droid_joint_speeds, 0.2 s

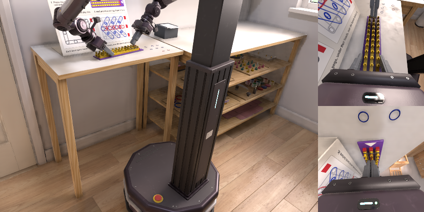R joints 22 27 -42 63 -60 -5 -5, 433 -77 846, 0 67 -74, -100 0 -1, 1. L joints 20 16 -19 44 -69 -13 153, 432 87 820, 0 -73 -68, -100 0 -1, 50. Torso joints 922. Base. Camera -566 760 1216, 58 -63 -51, -71 -70 7

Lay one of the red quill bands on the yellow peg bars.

[0.05, -0.09, -0.03, -0.03, 0.01, -0.07, 0.05, 0.96, -0.01, 0.00, 0.00, 0.01, 0.00, 0.00, 0.00, 0.55, 0.000, 0.000, 0.000, 0.00]
